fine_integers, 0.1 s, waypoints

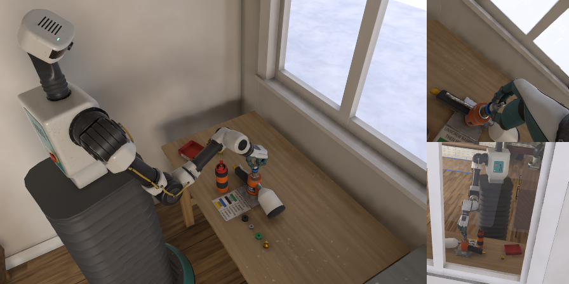R 550 -293 198, 0 0 -100, 97 -25 0, 12, tips 14 33 124, 24 60 126, 6 59 125, -10 41 58, -21 40 52. Base. Camera -225 -913 1213, 49 56 -66, 72 -69 -5
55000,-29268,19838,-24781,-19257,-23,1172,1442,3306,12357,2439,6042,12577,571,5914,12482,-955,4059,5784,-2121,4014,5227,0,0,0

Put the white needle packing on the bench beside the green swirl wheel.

55079,-29235,20286,-24800,-19270,-52,6,1752,5119,11764,2173,4881,12135,595,5209,12141,-960,4102,5737,-2096,4021,5183,21,32,2
